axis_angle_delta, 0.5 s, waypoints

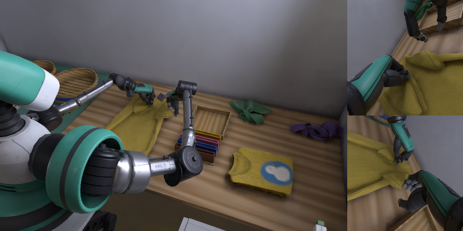R 623 -181 902, 3 2 -100, 72 69 4, 34, tips 15 22 124, 21 71 126, 4 71 125, -12 72 122, -27 74 109. L 670 -38 870, 10 -11 -99, -72 68 -15, 0, tips 13 -54 121, 21 -49 125, 2 -52 127, -13 -51 122, -28 -52 110. Base. Camera -257 -536 1680, 71 29 -65, 35 -94 -3

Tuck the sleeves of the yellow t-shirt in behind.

right gripper: 3.4; thumb: 0.0 0.0 0.0; middle: 0.0 -0.1 -0.1; ring: 0.0 0.1 0.0; little: 0.0 0.0 0.0
left position: 0.4 -0.3 0.2; gripper: 3.5; thumb: 0.2 3.2 0.3; index: -0.1 -2.2 0.0; middle: 0.2 -2.0 -0.2; ring: 0.0 -2.1 0.0; little: 0.1 -2.2 -0.1
base: 0.0 0.0 0.0
